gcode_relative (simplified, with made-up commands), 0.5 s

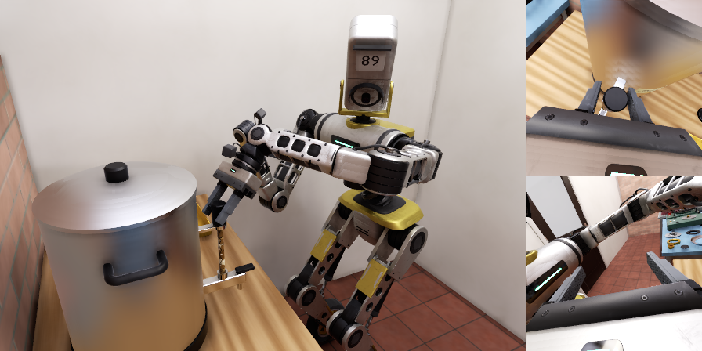R 287 0 347, -28 96 -7, 96 28 -6, 110. L 600 75 277, 70 8 -71, 11 -99 0, 46. Base. Camera 933 767 702, -51 -76 -40, -83 56 0

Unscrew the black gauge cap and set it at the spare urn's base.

T2 G91 G1 X-4.8 Y-9.2 Z-0.1 A0.0 B-0.5 C-47.5 S45.6
